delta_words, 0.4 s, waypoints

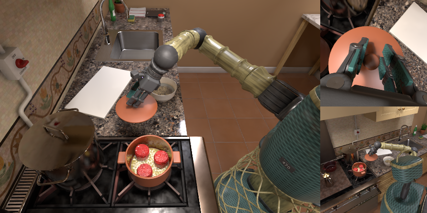R -105 532 547, -57 82 -8, -14 0 99, 32. Base. Camera 1638, 1 72 69, 100 -1 0

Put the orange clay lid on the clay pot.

R right 49 up 1 near 153 ccw 6 close 10
